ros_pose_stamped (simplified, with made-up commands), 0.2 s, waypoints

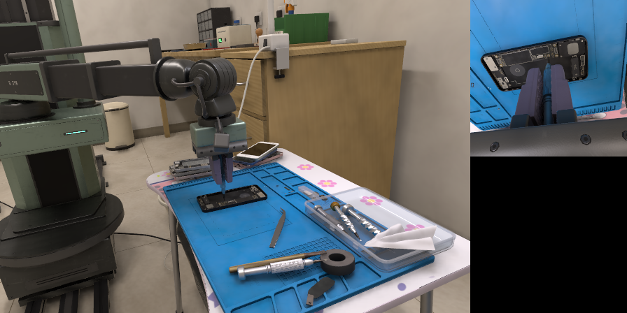R 624 416 68, 0 0 -100, -9 -100 0, 10. Camera 1170 236 303, -88 34 -33, 38 92 -7
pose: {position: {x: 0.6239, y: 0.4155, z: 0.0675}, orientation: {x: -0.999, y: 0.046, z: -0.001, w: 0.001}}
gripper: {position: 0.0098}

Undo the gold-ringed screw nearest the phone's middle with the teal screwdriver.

pose: {position: {x: 0.6244, y: 0.4164, z: 0.0665}, orientation: {x: -0.984, y: -0.175, z: -0.001, w: 0.001}}
gripper: {position: 0.0008}
